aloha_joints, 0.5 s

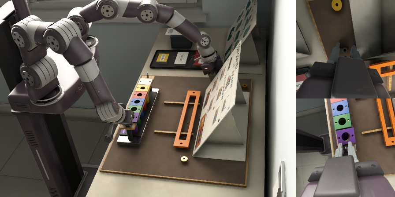R joints 20 8 63 91 52 47 -156, 344 -155 125, 0 61 -79, 100 0 0, 17. L joints 10 67 24 42 20 32 -48, 650 255 28, 32 -13 -94, -37 -93 0, 36. Torso joints 749. Base. Camera 804 -1191 1071, -26 75 -60, 96 24 -12
[0.179, 1.164, 0.417, 0.738, 0.350, 0.551, -0.838, 0.39, 0.352, 0.141, 1.094, 1.593, 0.914, 0.817, -2.731, 0.18, 0.749, 0.000, 0.000, 0.000]

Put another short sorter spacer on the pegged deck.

[0.178, 1.166, 0.414, 0.736, 0.348, 0.553, -0.834, 0.06, 0.353, 0.144, 1.091, 1.591, 0.909, 0.820, -2.727, 0.12, 0.749, 0.000, 0.000, 0.000]
